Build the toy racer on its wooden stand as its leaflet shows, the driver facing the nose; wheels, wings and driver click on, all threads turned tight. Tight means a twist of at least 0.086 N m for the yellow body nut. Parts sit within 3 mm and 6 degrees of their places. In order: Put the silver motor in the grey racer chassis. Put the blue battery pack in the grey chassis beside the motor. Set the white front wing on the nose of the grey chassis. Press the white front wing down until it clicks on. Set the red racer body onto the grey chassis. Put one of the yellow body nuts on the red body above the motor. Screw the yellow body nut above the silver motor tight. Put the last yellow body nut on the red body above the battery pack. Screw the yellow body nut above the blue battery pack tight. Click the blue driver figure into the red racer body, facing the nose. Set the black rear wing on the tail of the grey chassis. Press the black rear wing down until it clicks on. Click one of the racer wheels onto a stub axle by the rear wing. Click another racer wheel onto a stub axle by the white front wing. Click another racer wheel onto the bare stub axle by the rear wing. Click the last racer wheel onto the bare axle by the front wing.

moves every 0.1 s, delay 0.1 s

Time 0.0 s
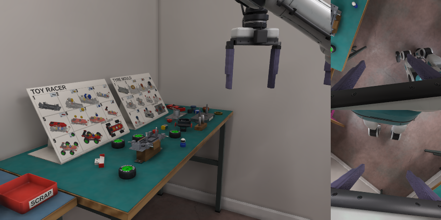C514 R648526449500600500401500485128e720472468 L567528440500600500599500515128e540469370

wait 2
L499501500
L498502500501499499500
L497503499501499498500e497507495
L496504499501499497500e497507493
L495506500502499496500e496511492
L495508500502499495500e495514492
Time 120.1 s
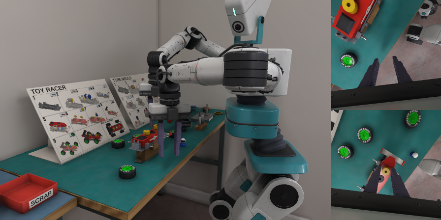C514 R492575490500600500600500492031e530484551 L504585442500600500597500526042e541510377

R500501500500481500500
R500501500500461500500
R500501500501450500500
R500501500501448500500
R500500500500448500500
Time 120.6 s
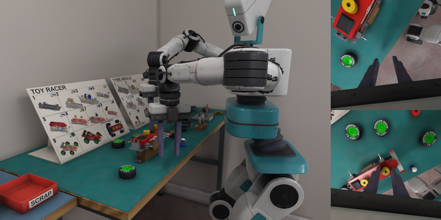C514 R492576490500600500587500550031e528487553 L504585442500600500597500526042e541510377

R500500500500448500500
R500500500500448500500
R500500500500448500500
R500500500500448500500
R500500500500448500500
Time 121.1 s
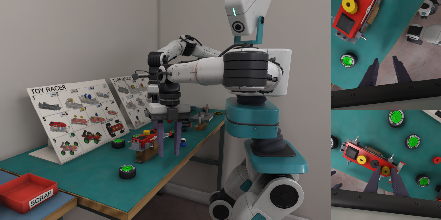C514 R492576490500600500505500600031e525493556 L504585442500600500597500526042e541510377

R500500500500448500500
R500500500500448500500
R500500500500448500500
R500500500501448500500
R500500500501448500500
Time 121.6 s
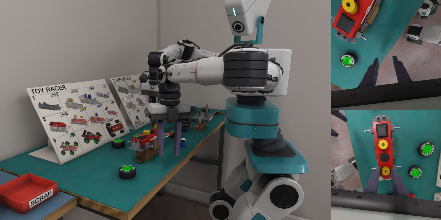C514 R492575490500600500419500558031e523498558 L504585442500600500597500526042e541510377

R500500499500448500500e499504501
R500500500500448500500
R500500500500447500500
R500500500500447499500
R500500500501448499500
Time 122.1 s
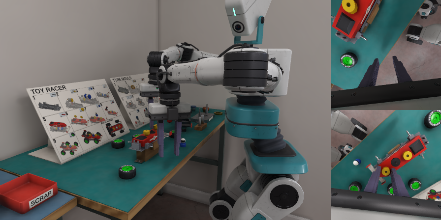C514 R492575490500600500407500463031e522501559 L504585442500600500597500526042e541510377

R500500500501448500500
R500500500500448500500
R500500500500448500500
R500500500500448500500
R500500500500448500500
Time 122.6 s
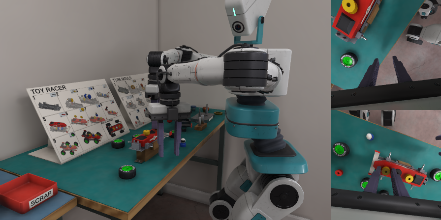C514 R492575490500600500481500402031e522505559 L504585443500600500597500525042e541510377

R500500500500448500500
R500500500501448500500
R500500500501449500500
R500500500500465500500
hold
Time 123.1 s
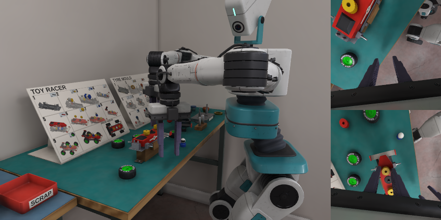C514 R492575490500600500569500428031e521508559 L504585442500600500597500526042e541510377

R500500500500498500500
hold
R500500500500500500491
hold
hold
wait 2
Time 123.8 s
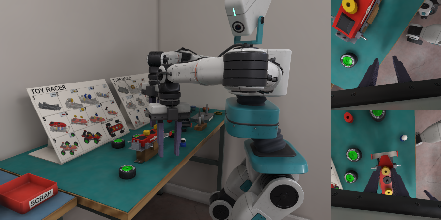C514 R492575490500600500573500432024e521508559 L504585442500600500597500526042e541510377

hold
R500500500500502500500
R500500500500518500500
R500500500500539500500e501493499
R500500500500550500500
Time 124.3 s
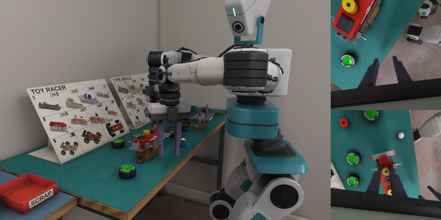C514 R492575490500600500558500419024e521508559 L504585442500600500597500526042e541510377

R500500500500552500500
R500500500500552500500
R500500500500552500500
R500500500500552500500
R500500500500552500500
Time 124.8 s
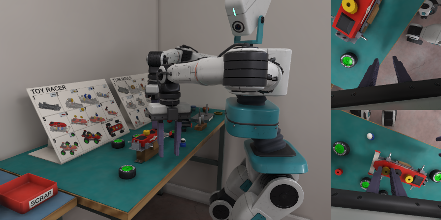C514 R492575490500600500464500407024e522505559 L504585442500600500597500526042e541510377

R500500500500553500500
R500500500500553501500
R500500500500552501500
R500500500499552500500e502491499
R500500500499552500500
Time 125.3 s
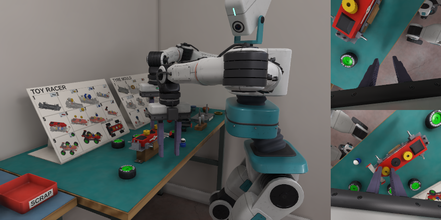C514 R492575490500600500402500481024e522502558 L504585442500600500597500526042e541510377

R500500500500552500500
R500500500500552500500
R500500500500552501500
R500500500500552501500
R500500500500552500500
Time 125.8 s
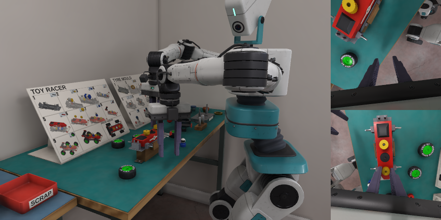C514 R492575490500600500430500572024e523498557 L504585442500600500597500525042e541510377

R500500500500553500500
R500500500500553500500
R500500500500552500500
R500500500500552500500
R500500500500552501500e505488495
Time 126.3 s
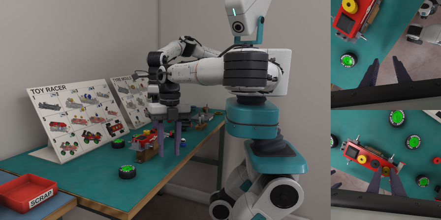C514 R492575490500600500523500597024e525494556 L504585442500600500597500526042e541510377

R500500500500552501500
R500500500500552500500
R500500500500552500500
R500500500500552500500
R500500500500551500500
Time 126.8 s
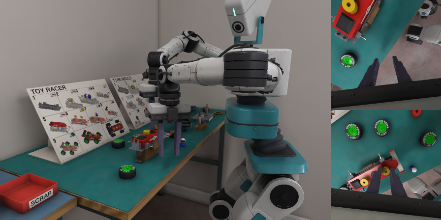C514 R492576490500600500594500533024e527488553 L504585442500600500597500526042e541511377

R500500500500534500500
R499500500500513500500
hold
hold
R500500500500500500507
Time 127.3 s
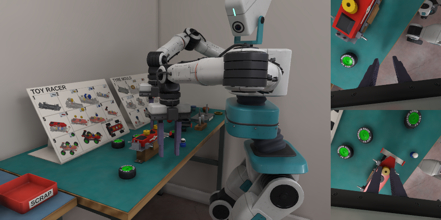C514 R492576490500600500600500493024e529486551 L504585442500600500597500525042e541511377

hold
hold
hold
R500500500500498500500
R500500500500482500500
R500501500500461500500
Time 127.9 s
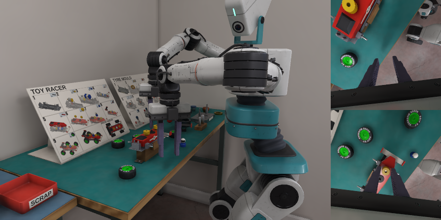C514 R492576490500600500600500494031e529486551 L504585442500600500597500526042e541511377

R500501500500450500500
R500500500500448500500
R500499500500448500500
R500500500500448500500
R500500500500448500500e497506503
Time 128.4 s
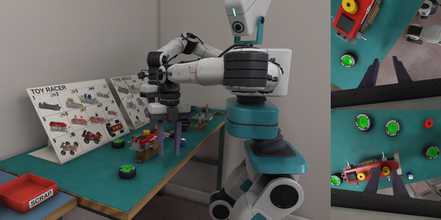C514 R492576490500600500568500573031e526491555 L504585442500600500597500526042e541511377

R500500500500448500500
R500500500500447500500
R500501501500447500500
R500500500500448500500
R500500500500448500500
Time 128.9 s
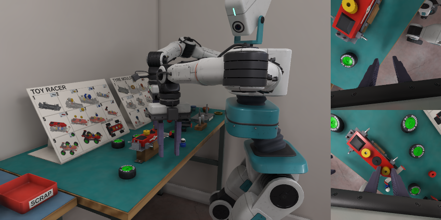C514 R492576490500600500475500597031e524495557 L504585442500600500597500526042e541510377

R500500500500448500500
R500500500500448500500
R500500500500448500500
R500500500500448500500
R500500500500448500500
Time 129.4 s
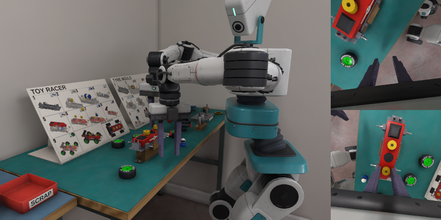C514 R492576490500600500405500531031e523500558 L504585442500600500597500526042e541510377

R500500499500447500500
R500500500500447500500
R500500500501448500500
R500501500501448500500
R500500500500448500500e499502499
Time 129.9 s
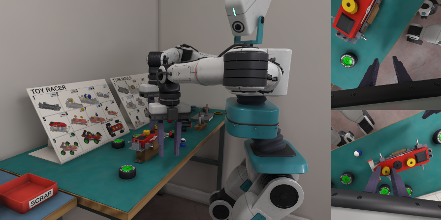C514 R492576490500600500423500437031e522504559 L504585443500600500597500526042e541510377

R500500500500448500500
R500500500500448500500
R501500500500447500500
R500500500501447500500
R500500500501448500500
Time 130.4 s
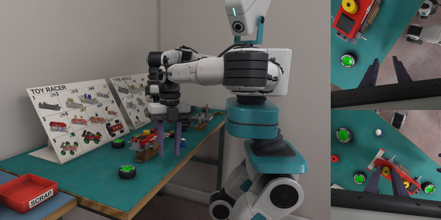C514 R492576490500600499512499401031e521506560 L504585442500600500597500526042e541510377

R500500499500449500500
R500500500500466500500
R500500500500487500500
R500500500
hold
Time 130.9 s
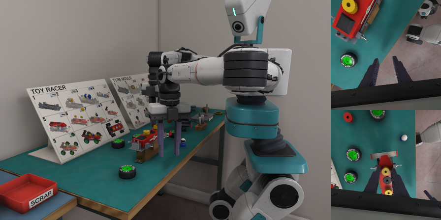C514 R492576490500600500574500432031e521508559 L504585442500600500597500526042e541510377

R500500500500500500491
hold
R500500500
hold
hold
hold
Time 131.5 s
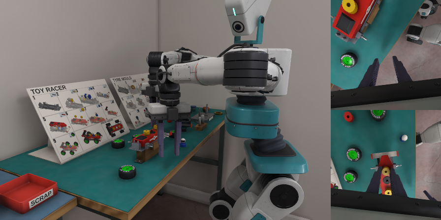C514 R492576490500600500574500433024e521508559 L504585442500600500597500526042e541510377

R500500500500502500500
R500500500500518500497
R500500500500539500500
R500500500500550500500
R500500500500552500500
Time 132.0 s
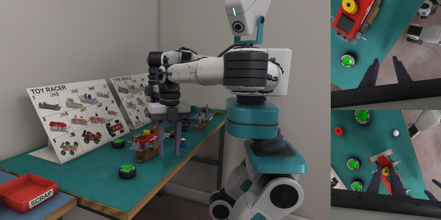C514 R492576490500600500542500409024e521507559 L504585442500600500597500526042e541510377

R500500500500552500500
R500500500500553500500e501494498
R500500500500553500500
R500501500500552500500
R500501500500552500500
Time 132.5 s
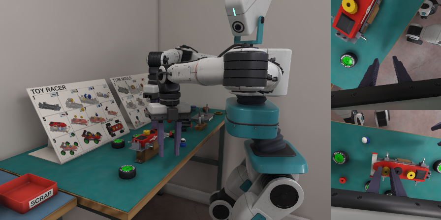C514 R492576490500600500446500416024e522505559 L504585442500600500597500526042e541510377

R500501500500552500500
R500501500500552500500e502492499
R500501500500553501500
R500501500500553501500
R500501500499552500500
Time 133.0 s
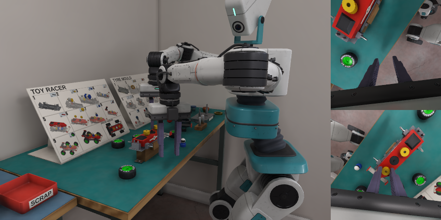C514 R492576490500600500400500500024e522501558 L504585442500600500597500526042e541510377

R500501500499552500500
R500501500500552500500
R500501500500552500500
R500501500500553500500
R500501500500553500500
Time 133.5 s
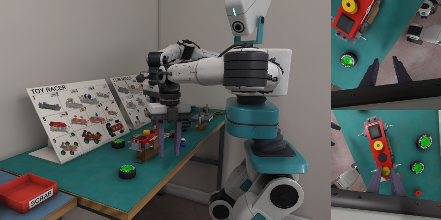C514 R492576490500600500446500584024e523498558 L504585442500600500597500526042e541510377

R500501500500552500500e504488496
R500501500500552500500
R500501500500552500500
R500501500500552500500
R500501500500552500500
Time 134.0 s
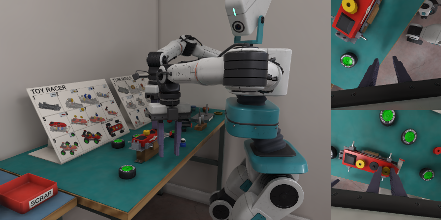C514 R492576490500600500542500591024e525493556 L504585442500600500597500526042e541510377

R500501500500552500500
R500501500500552500500
R500501500501553500500
R500501500501551500500
R500501500500534500500
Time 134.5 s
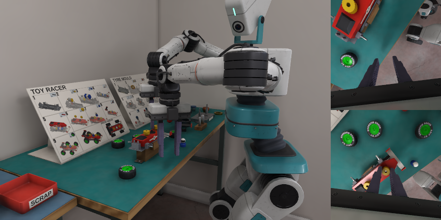C514 R492576490500600500599500514024e528488553 L504585442500600500597500526042e541510377

R500501500500513500500
hold
hold
R500501500500500500507
hold
hold
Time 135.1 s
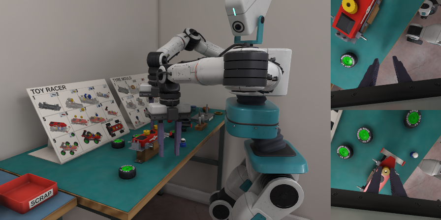C514 R492576490500600500600500492024e529486551 L504585442500600500597500525042e541510377

hold
R500499500500491500500
R500499500500472500500
R499500500500458500500
R500500500500453500500
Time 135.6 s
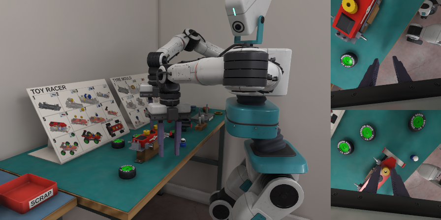C514 R492576490500600500599500512031e528487552 L504585442500600500597500526042e541510377

R500500500500452500500
R500500500500451500500
R500500500500451500500
R500500500500452500500
R500500500500452500500
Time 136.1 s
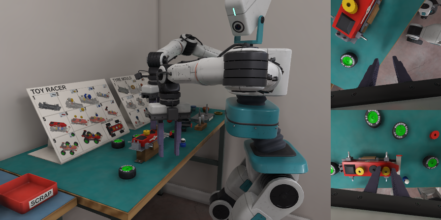C514 R492576490500600500551500586031e525492555 L504585442500600500597500526042e541510377

R500500500500452500500
R500500500500452500500
R500501500500451500500
R500500500500451500500
R500500500500452500500
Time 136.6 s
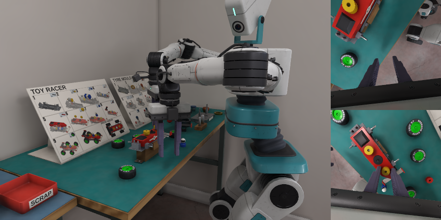C514 R492576490500600500462500592031e524497557 L504585442500600500597500526042e541510377

R500500500500452500500
R500500500500452500500
R500500500500459500500e499503500
R500500500500478500500
hold
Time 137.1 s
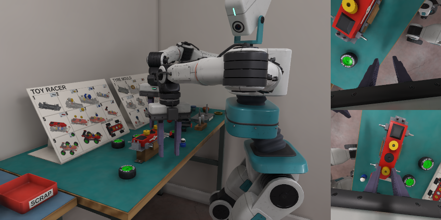C514 R492576490500600500404500529031e523501558 L504585442500600500597500526042e541510377

R500500500
hold
R500500500500500500489
hold
hold
hold
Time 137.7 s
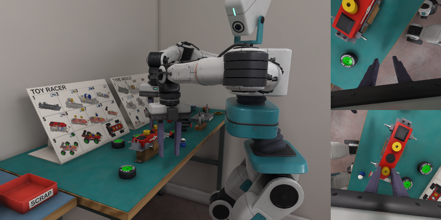C514 R492576490500600500403500524024e523500558 L504585442500600500597500526042e541510377

R500500500500509500500
R500500500500530500495
R500500500500547500500
R500500500500553500500
R500500500500554500500
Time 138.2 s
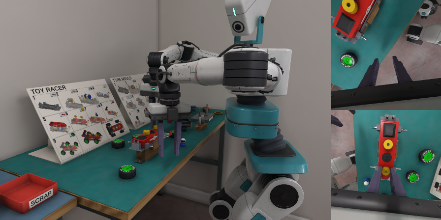C514 R492576490500600500420500560024e523499558 L504585442500600500597500526042e541510377

R500500500500554500500
R500500500500554500500e504489496
R500500500500554500500
R500500500500554500500
R500500500500554500500
